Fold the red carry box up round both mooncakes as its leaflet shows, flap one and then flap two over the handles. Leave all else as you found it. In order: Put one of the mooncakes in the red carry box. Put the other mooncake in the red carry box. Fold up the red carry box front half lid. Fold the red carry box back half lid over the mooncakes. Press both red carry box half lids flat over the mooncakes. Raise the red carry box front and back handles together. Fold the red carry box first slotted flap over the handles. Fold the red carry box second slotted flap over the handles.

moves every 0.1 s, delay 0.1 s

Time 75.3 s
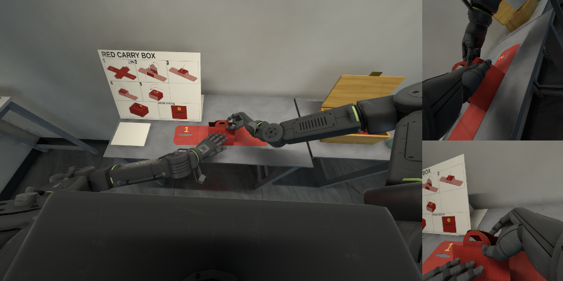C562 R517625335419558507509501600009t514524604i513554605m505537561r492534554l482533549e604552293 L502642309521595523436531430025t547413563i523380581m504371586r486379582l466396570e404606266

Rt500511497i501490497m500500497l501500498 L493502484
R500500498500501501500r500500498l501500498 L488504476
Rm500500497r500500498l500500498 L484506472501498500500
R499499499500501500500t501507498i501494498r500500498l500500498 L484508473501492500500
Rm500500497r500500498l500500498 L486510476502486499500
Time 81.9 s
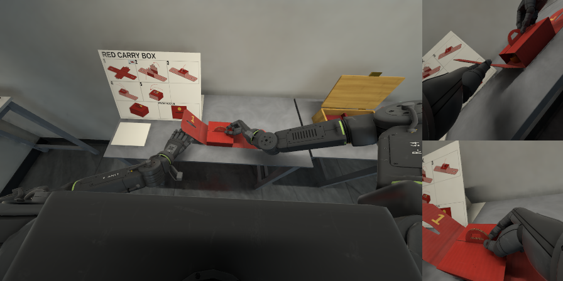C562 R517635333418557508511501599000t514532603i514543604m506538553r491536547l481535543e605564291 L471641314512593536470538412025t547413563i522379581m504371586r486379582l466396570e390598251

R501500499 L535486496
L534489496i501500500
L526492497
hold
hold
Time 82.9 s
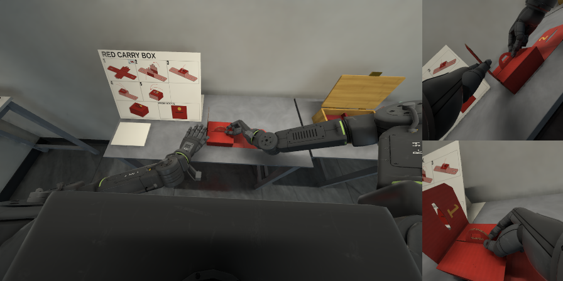C562 R517635333418557508511501599000t514532603i514543604m506538553r491536547l481535543e605564291 L486636313512593536470538412025t547413563i523379581m504371586r486379582l466396570e400607255

L525508497e523515505
L521510497
L516511498
L512510498
L508510498
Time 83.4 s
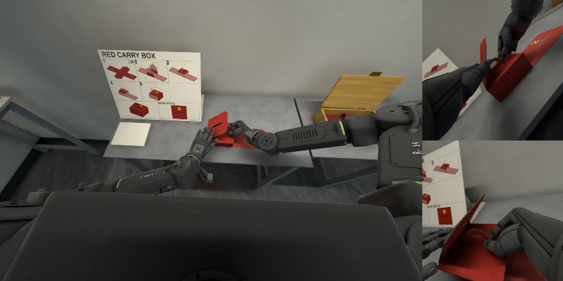C562 R517635333418557508511501599000t514532603i514543604m506538553r491536547l481535543e605564291 L495640312512593536470538412025t547413563i522379581m504371586r486379582l466396570e409613256

L506509499i500501501
L505509499
L504507499
hold
hold
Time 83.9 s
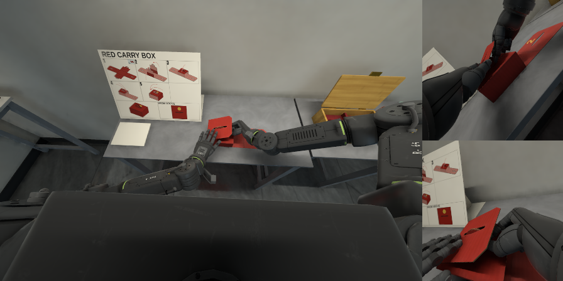C562 R517635333418557508511502599000t514532603i514543604m506538553r491536547l481535543e605564291 L498644312512592536470538412025t547413563i522379580m504371586r486379582l466396570e412615256

R500499499
Li502502502
hold
Rt501505498i501495498 L501500499i502502503
R501499499t500499500i500499500 L502501499
R504499499i500501500 L504502499i502503503
R507499499t500498500i500502500 L504503499i503501502
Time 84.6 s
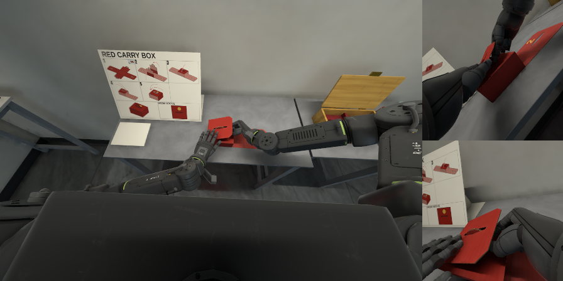C562 R517635333418557508511502599000t514532603i514544604m506538553r491536547l481535543e605564291 L498644312513592536470538413025t547413563i522379581m504371586r486379582l466396570e412615255

R512500498 L503504499i502501501
R518500497e515503483 L502504499i502502503
R524500497e520503477 L501504499
R528499497e521501475 L501504499i500504504
R530498497i499502500m500500501r500499501l500500501e520499475 L501505499i500505505
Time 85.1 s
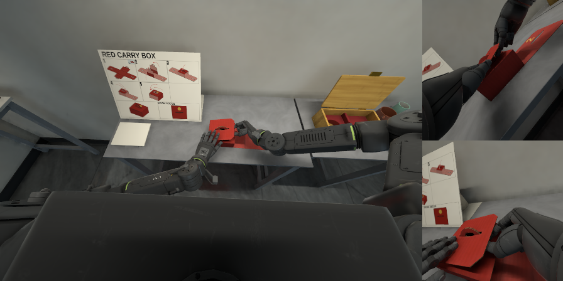C562 R524635332418557508511502599000t514530603i514546604m506538553r491536547l481535543e610564286 L499645312513592536470538413025t547413563i524379581m504371586r486379582l466396570e413616255

R530497496500500499500 L501505500i499504503
R530493493500500495500i499503500m500499502r500499502 L503506499i499501500
R530486489500500489500t499498501i500503501m500499503r500499503l501498503 L506507499
R525485485499500485500l501499503 L504503498
R519488483499500484500t499498501i500502501m500498504r500499505l501498504 L498493497i501500500m501500500
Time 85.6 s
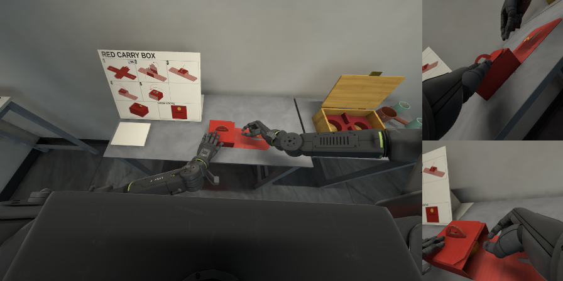C562 R537632330423563509512501599001t514529604i513549605m506537556r491534550l481534546e617560276 L501648312512592536470538413025t547413563i522380581m503370585r486378581l466396570e414616255

R512494482500500484500l501499503e503475499 L492482496
R509497482501499484500i499501500m500499503r500500504e502482499 L487471496i501501502m500501501
R508499480502499482500r500500502l500500502e502489498 L487467498499499499500i500500501
R508500477503498481500l500500501e504494494 L491469501498499497500i500499500
R508502474505497479500m500501501e504501492 L495473506496498493500
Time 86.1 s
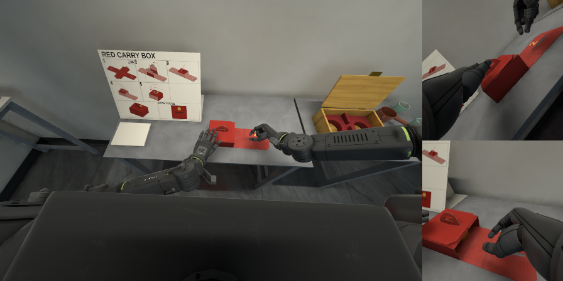C562 R543631323440579510511496599003t513527605i513551605m506535560r491534555l482533550e619550274 L497639311513593535471538412024t547413563i523380582m504371586r486378582l466396570e411615255

R508504472507497479500e505506491 L497475511493498488500
R507504474507496479500e503507494 L497477515491497484500i500499499
R505504476507496481500m499501501e503509495 L496481517490496481500
R504504479507496483500e502512495 L496484519489495480500
R503506481508496485500m500501501e502518493 L497487520489495479500
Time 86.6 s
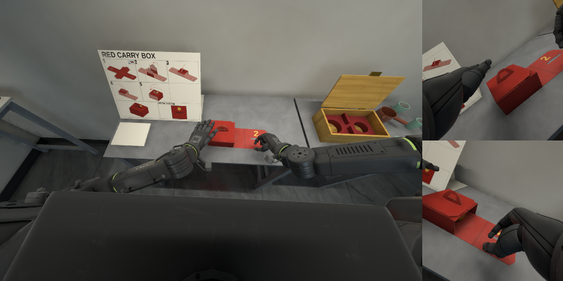C562 R547633312464592516503484599003t513527605i513551605m505536561r491534555l482533550e621552271 L496630316530592526481532407025t547413563i523379581m504371586r486378582l466396570e408612259

R503507483508496487500e502518493 L498490520489496479500
R502508484508496488500e501520493 L499492520489496478500
R502508485508496489500e501520492 L500494520489496478500
R501509486508496490500e501520492 L500496520489495479500
R501509486508496491500e500520491 L501497520489495479500
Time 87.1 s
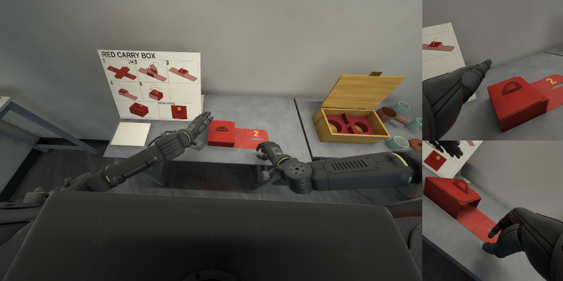C562 R549636306480595525494473596004t513527605i513551605m506537562r491534555l482533550e622559268 L497626324556582514495520402025t547413563i523378580m503371586r486378582l466396570e405609261

R501510487508496491500e501519491 L501497520489495479500
R502511488507496491500e499518492 L502498520489495479500
R502511488507496491500e498517494 L502500520489495479500
R501509490506496493500e498513496 L502500517491496482500
R500506493
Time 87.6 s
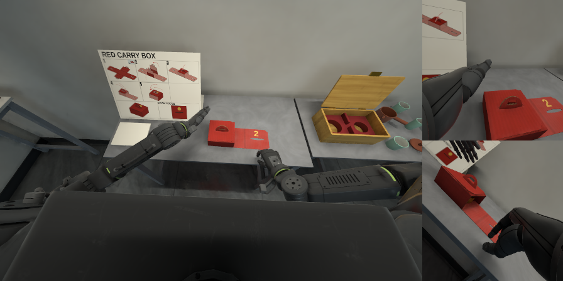C562 R550641302491593535484464592004t513527605i513551605m506537562r491534555l482533550e622567265 L499625333577563507506503400025t547413563i523378580m503371586r486378582l466396570e405609262

hold
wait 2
Li499501501
Lt509506503i498505505m500506506r500501502
Lt519527517i494514513m499535519r500518514l501508507
Lt511552532i492522517m500575508r503562516l505537518
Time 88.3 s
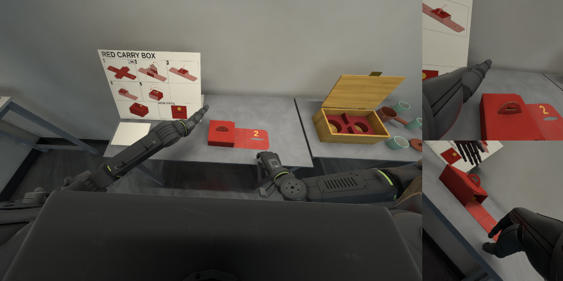C562 R550642301492593537482463591004t513527605i513551605m506537562r491534555l482533550e622569264 L499624335581558506507500400025t549414563i522380583m503373587r486378582l466396570e406609262

Lt483572538i493522515m502579476r506583486l513564501
Lt451573525i496519511m502553460r505564461l514559475
Lt455548510r503526460l504533465
Lt472525499m500504490l505508478
Lt490510498m500501495r500500493l503500491
